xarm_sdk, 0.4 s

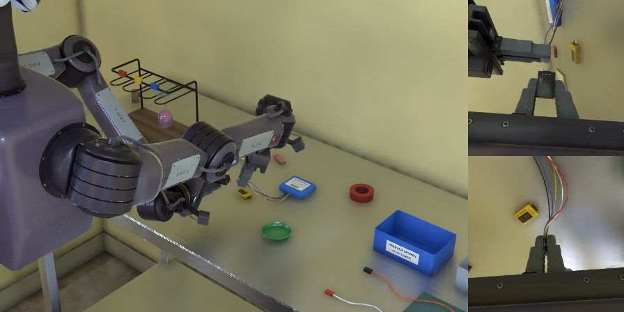R 653 -3 72, -15 32 -94, -71 -69 -12, 4. L 598 30 84, 98 4 -17, -18 30 -94, 24. Camera -547 -1046 1067, 64 58 -50, 66 -75 -1
right.set_servo_cartesian([652.6, -2.8, 71.6, -172.5, 19.2, -43.4])
right.set_gripper_position(28)
left.set_servo_cartesian([597.6, 30.0, 83.8, -100.3, 17.5, -90.7])
left.set_gripper_position(184)

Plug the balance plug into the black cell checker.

right.set_servo_cartesian([650.5, -0.5, 72.7, -172.5, 19.2, -42.8])
right.set_gripper_position(2)
left.set_servo_cartesian([599.2, 28.6, 84.0, -99.1, 19.0, -90.2])
left.set_gripper_position(0)
